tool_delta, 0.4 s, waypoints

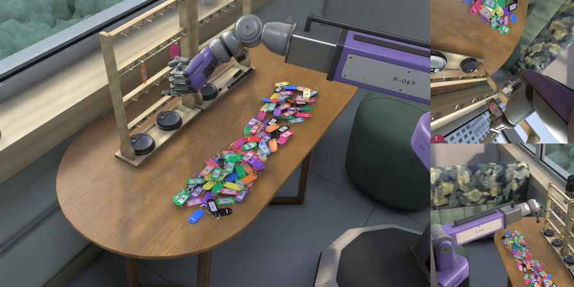R -115 596 900, -90 25 35, -19 49 -85, 39, tips 15 10 122, 15 92 122, 7 36 86, -8 32 78, -19 32 70. Camera 837, 0 67 74, 100 0 0

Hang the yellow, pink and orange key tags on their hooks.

R513483490513501431487t500507500i500486502m500500500r500499499l500500500
